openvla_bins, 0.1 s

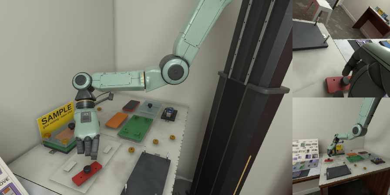R -193 203 579, -5 93 37, 29 36 -89, 22, tips 22 27 129, 23 85 130, 8 52 90, -13 49 80. Base. Camera 496, 6 -92 -40

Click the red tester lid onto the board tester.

122 131 120 128 122 125 49 128 128 128 128 128 128 128 128 128 128 128 128 128 128 128
